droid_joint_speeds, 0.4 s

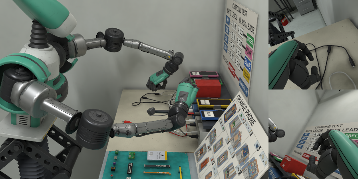R joints 78 26 -88 69 -142 -40 -139, 615 95 210, 31 90 -30, 13 27 95, 7, tips 17 31 106, 18 63 107, 6 43 74, -10 40 66, -21 39 60. L joints 102 47 -114 58 -78 110 23, 485 447 70, 1 28 -96, 99 16 5, 6, tips 18 -31 106, 18 -62 108, 6 -43 74, -10 -40 66, -21 -39 59. Torso joints 228. Base. Camera 503 -1185 714, -8 93 -36, 100 8 -2

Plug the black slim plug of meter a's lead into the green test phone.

[0.00, 0.00, 0.00, 0.00, 0.00, 0.00, 0.00, 0.93, 0.000, 0.000, 0.000, 0.000, 0.000, 0.000, 0.000, 0.000, 0.000, 0.000, 0.000, 0.000, 0.000, 0.000, 0.000, -0.20, 0.13, 0.14, -0.39, 0.43, -0.01, 0.93, 0.93, 0.000, 0.000, 0.000, 0.000, 0.000, 0.000, 0.000, 0.000, 0.000, 0.000, 0.000, 0.000, 0.000, 0.000, 0.000, 0.000, 0.000, 0.000, 0.000]
